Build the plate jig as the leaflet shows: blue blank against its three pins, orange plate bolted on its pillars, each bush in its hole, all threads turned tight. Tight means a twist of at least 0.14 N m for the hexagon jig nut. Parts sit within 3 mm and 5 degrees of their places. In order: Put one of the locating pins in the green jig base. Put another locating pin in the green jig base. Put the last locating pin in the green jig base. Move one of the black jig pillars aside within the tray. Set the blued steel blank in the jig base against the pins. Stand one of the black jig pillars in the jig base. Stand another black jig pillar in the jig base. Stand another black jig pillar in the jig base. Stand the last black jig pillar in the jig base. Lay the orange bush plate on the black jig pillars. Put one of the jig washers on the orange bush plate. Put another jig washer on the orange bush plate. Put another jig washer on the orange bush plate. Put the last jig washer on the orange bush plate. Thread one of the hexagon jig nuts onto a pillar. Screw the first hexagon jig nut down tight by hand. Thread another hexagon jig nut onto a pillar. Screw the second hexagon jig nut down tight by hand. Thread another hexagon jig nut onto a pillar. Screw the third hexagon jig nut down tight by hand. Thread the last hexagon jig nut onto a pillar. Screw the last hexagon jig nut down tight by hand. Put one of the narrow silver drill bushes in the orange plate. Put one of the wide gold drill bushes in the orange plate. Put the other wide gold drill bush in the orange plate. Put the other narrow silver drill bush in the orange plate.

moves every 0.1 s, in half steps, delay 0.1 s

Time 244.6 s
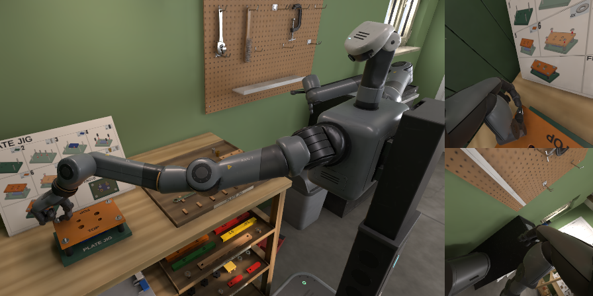C529 R617624603529593521527470592096t517487622i529606623m506607625r482607621e683569543 L373652411499600499599501517005t517470607i525441609m506455565r487458558e487607407

L500506500
L500502500
L500500500
hold
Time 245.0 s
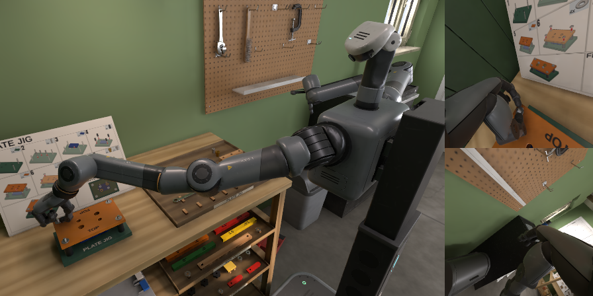C529 R617624603529593521527470592096t517487622i529606623m506607625r482607621e683569543 L373653411499600500599501517005t517470607i525441609m506455565r487458558e487607407

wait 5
L500498500t501497499
Lt500499500i500501500
Lt500501500i500499500
Lt500502500i500498500
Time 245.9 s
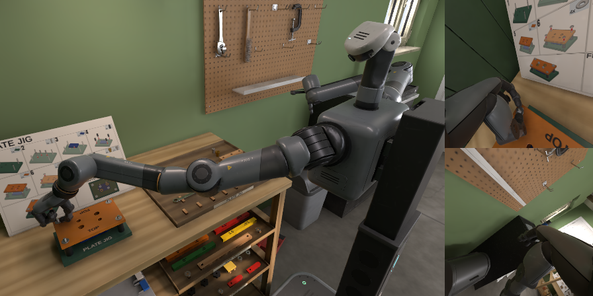C529 R617624603529593521527470592096t517487622i529606623m506607625r482607621e683569543 L373653411500600500599501517005t517470607i525441609m506455565r487458558e487607407

Lt500503500i500497500
Lt500505500i501493500m500501504r500501504
Lt500503500m500500506r500501505
Lm500500506r500501506
